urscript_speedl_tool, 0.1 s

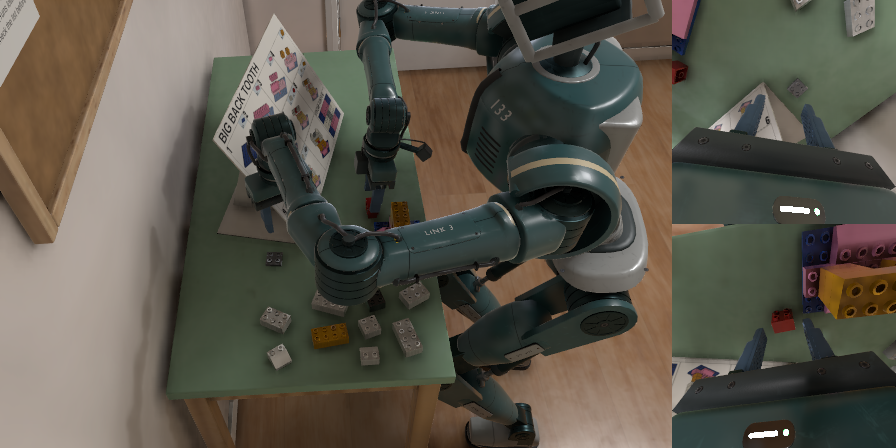R 46 922 873, -11 99 -2, 14 0 -99, 51. L -125 863 762, -1 100 0, -89 -1 -46, 51. Base. Camera 1694, -2 76 65, 100 3 0

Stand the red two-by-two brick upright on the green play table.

speedl(in_tool([0.005, -0.002, 0.085, -0.02, -0.08, -0.09]), a=5) # right
rq_move(136) # right
speedl(in_tool([0.000, 0.000, 0.000, 0.00, 0.00, 0.00]), a=5) # left
rq_move(136) # left
set_base([0.000, 0.000, 0.00])
